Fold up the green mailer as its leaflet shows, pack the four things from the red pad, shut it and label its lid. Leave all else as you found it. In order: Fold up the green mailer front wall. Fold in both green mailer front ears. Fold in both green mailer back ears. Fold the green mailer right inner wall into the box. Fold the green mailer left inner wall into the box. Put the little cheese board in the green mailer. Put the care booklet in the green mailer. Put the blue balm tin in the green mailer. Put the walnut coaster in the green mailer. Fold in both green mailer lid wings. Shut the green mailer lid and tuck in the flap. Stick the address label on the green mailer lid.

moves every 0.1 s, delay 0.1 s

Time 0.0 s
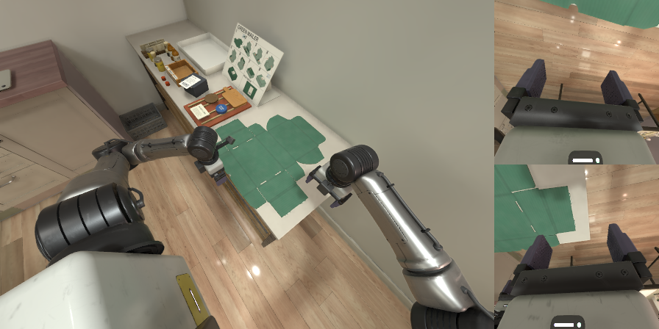C560 R564630298500600500560500420094e589591221 L470641320500600500561500420094e392618322 E553560

hold
B500503500
B500510500
B500521500
B500532500
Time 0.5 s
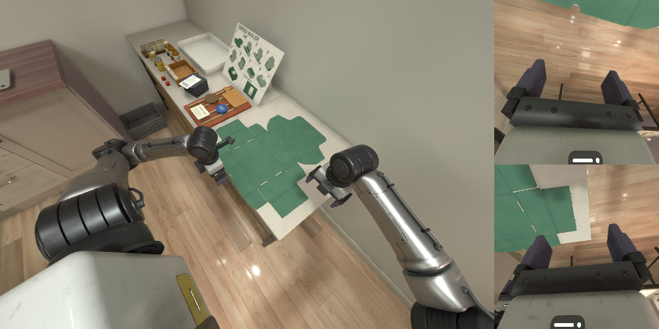C561 R564630298500600500560500420094e589591221 L471641320500600500561500420094e392618323 E553560

B501541500
B501549500
B500556501
B500561501
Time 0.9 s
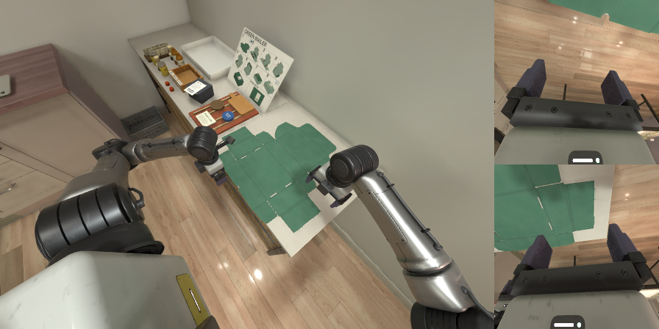C560 R564630298500600500560500420094e589591221 L471641320500600500561500420094e392618323 E553560

B501565500
B501567500
B501568500
B501566501
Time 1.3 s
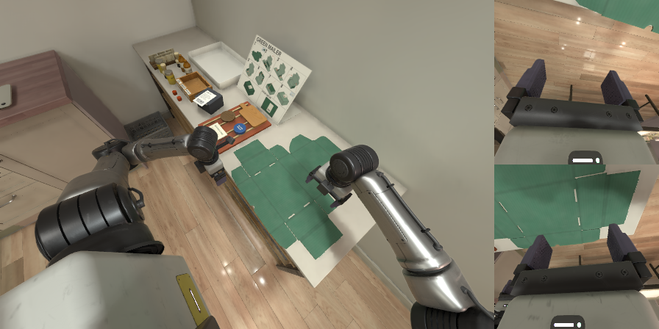C560 R564630298500600500560500420094e591591218 L470641320500600500561500420094e395618319 E553560

B500563501
B500558500
B501552500
B501544500
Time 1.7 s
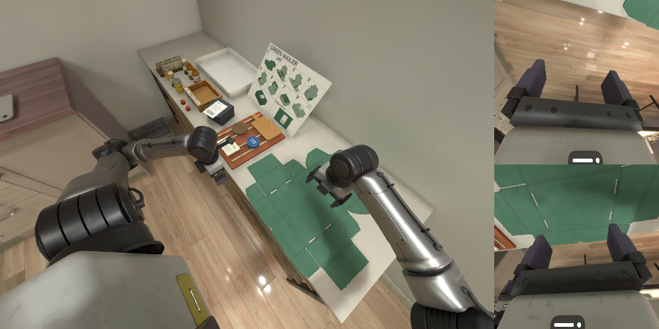C560 R564630298500600500560500420094e590591219 L470641320500600500561500420094e394618320 E553560

B500535500
B500526500
B501516500
hold
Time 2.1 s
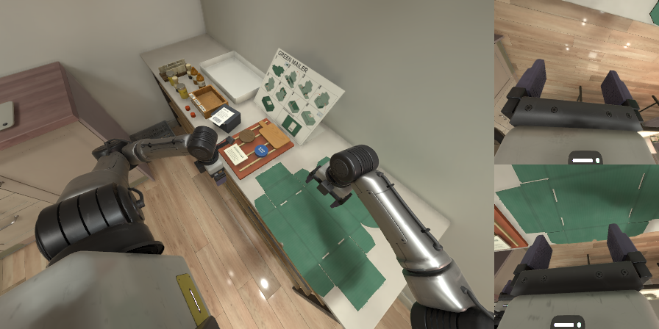C560 R564630298500600500560500420094e589591221 L470641320500600500561500420094e393618322 E553560

hold
hold
hold
hold
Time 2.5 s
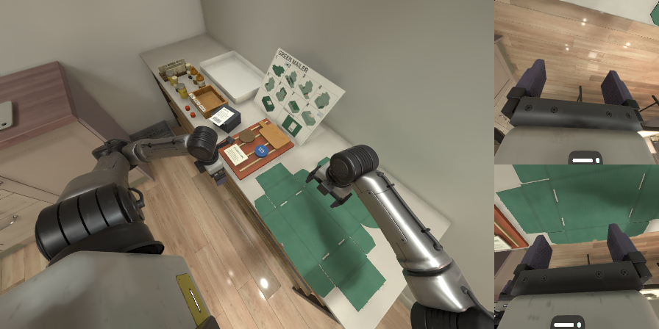C560 R564630298500600500560500420094e589591221 L470641320500600500561500420094e392618322 E553560

hold
hold
R500501500 L500501500
R500506500e500506500 L500506500e500506500
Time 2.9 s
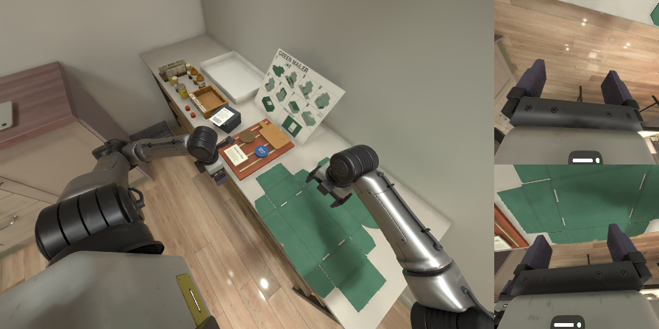C560 R564630298500600500560500420094e589591221 L470641320500600500561500420094e392618322 E553560

R500514500e500514500 L500514500e500514500
R500521499e500520500 L500521499e500520500
R500523500e500522500 L500523500e500522499
R500521500e500521500 L500521500e500521500
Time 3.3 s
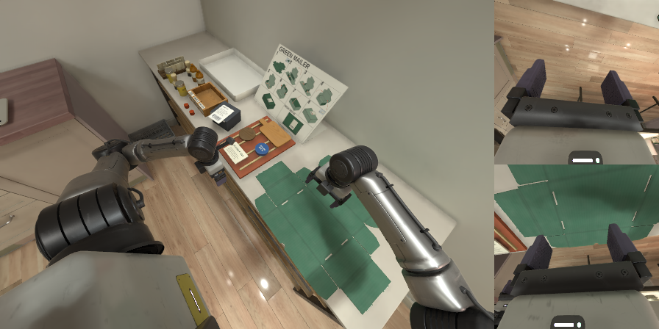C560 R564631298500600500560500420094e589591221 L470642320500600500561500420094e392618322 E553560

R500515500e500518500 L500516500e501518501
R500507500 Le501510501
hold
hold
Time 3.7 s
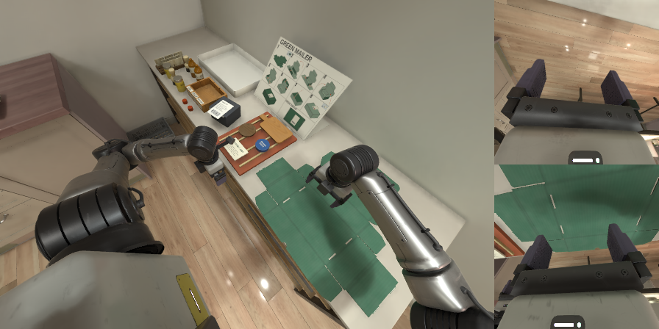C560 R564630298500600500560500420094e589591221 L470641320500600500561500420094e392618322 E553560

hold
hold
E499500
E484499
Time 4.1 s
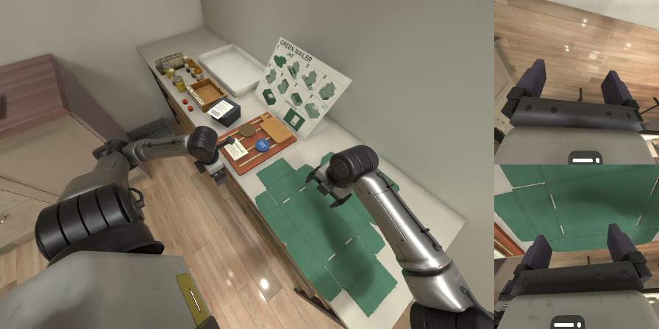C560 R564630298500600500560500420094e589591221 L470641320500600500561500420094e392618322 E553560

E455497
E422495
E397494
E391493
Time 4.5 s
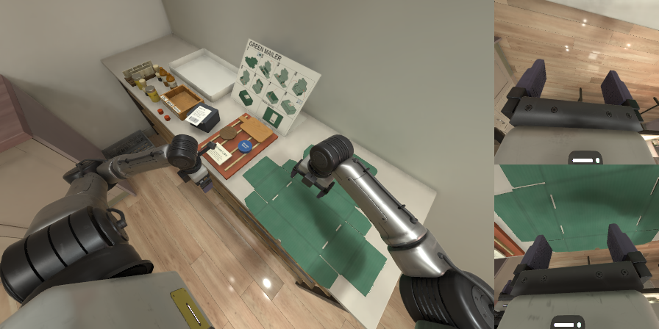C559 R544630312500600500579500439094e589591244 L448641308500600500580500439094e372619289 E538559

E405494
E436496
hold
hold
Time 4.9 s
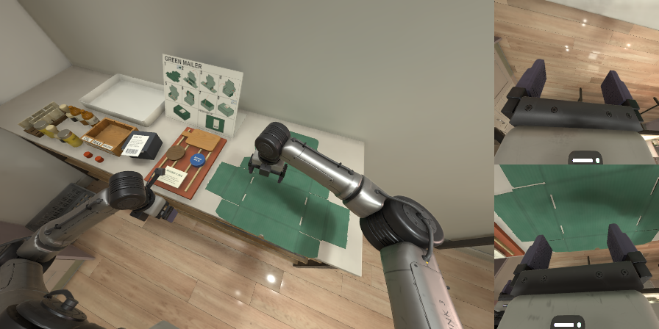C558 R515631321500600500595500469094e580592271 L426642285500600500595500469094e361619242 E519558

hold
hold
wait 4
L502501500500501499500
L506501501500502499500
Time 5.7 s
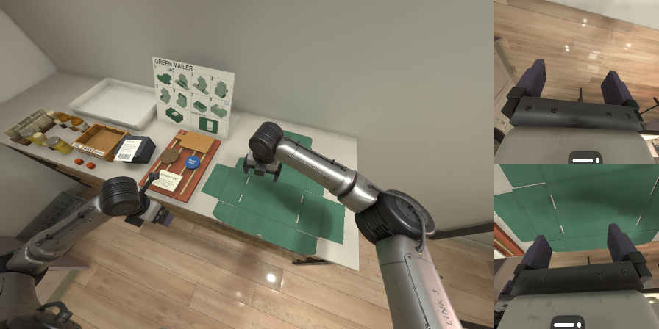C558 R515631321500600500595500470094e580592272 L426642285500600500595499470094e361619241 E518558

L509500501500504498500
L512500502500505497500
L515500502500506496500
L518499502500507495500
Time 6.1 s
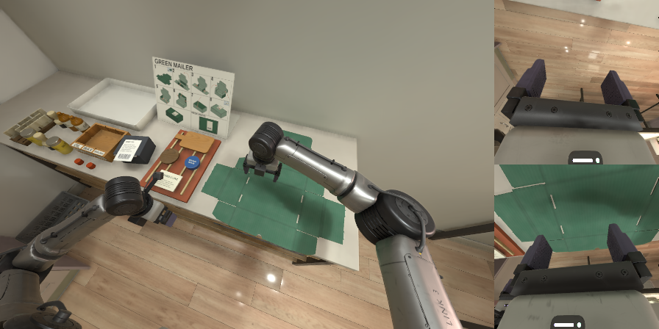C558 R515631321500600500595500470094e580592272 L430642285504600499593496464094e363621245 E518558

L521499502500509495500e508505515
L524499502500511495500e509504518
L527497502500512494500e512504520
L529496502500513493500e513504521
